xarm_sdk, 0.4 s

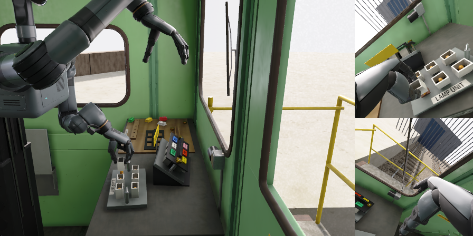R 562 -151 519, 0 0 -100, 100 0 0, 96, tips 17 -13 122, 29 106 123, 6 107 125, -18 107 121. L 370 -3 95, 1 -3 -100, -98 -22 0, 21, tips 16 -26 124, 25 -63 126, 6 -64 124, -13 -42 56. Base. Camera 655 -1095 639, -5 95 -31, 100 6 1
right.set_servo_cartesian([561.6, -151.5, 518.6, -180.0, 0.0, 90.0])
right.set_gripper_position(850)
right.move_thumb(16.8, -12.7, 121.9)
right.move_index(29.1, 106.0, 123.5)
right.move_middle(5.6, 107.0, 124.6)
right.move_ring(-18.0, 106.8, 121.1)
left.set_servo_cartesian([369.8, -2.8, 94.9, -180.0, -1.8, -77.2])
left.set_gripper_position(185)
left.move_thumb(16.5, -26.4, 123.6)
left.move_index(24.9, -63.1, 125.6)
left.move_middle(5.6, -64.5, 124.2)
left.move_ring(-13.5, -42.0, 56.4)
base.move(0.0, 0.0, 0.0)

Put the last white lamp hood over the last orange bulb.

right.set_servo_cartesian([561.5, -151.6, 518.7, -180.0, 0.0, 90.0])
left.set_servo_cartesian([370.4, -2.8, 75.5, -179.9, -2.0, -77.1])
left.set_gripper_position(55)
left.move_thumb(19.0, -43.5, 118.7)
left.move_index(23.9, -51.1, 121.6)
left.move_middle(5.6, -57.7, 121.5)
left.move_ring(-13.5, -43.0, 56.4)
